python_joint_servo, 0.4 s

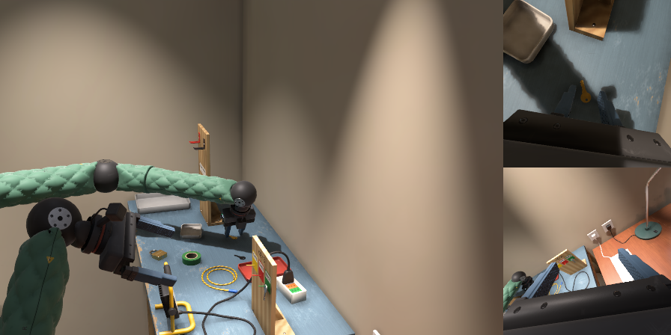R joints 1 69 50 141 65 -93 -121, 511 -549 387, 88 -16 -44, -32 -89 -32, 110. L joints 85 17 -87 64 -117 106 127, 984 112 23, 6 45 -89, 99 -13 0, 41. Torso joints 573. Base. Camera 236 -1358 863, 46 82 -34, 88 -48 1
right.servo_j([0.012, 1.207, 0.864, 2.456, 1.131, -1.616, -2.114])
right.gripper.move(0.110)
left.servo_j([1.477, 0.291, -1.511, 1.115, -2.040, 1.848, 2.215])
left.gripper.move(0.041)
torso.move(0.573)
base.move(0.000, 0.000, 0.000)

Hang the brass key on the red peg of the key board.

right.servo_j([0.011, 1.206, 0.863, 2.455, 1.130, -1.616, -2.114])
left.servo_j([1.466, 0.289, -1.517, 1.109, -2.045, 1.838, 2.216])
left.gripper.move(0.034)
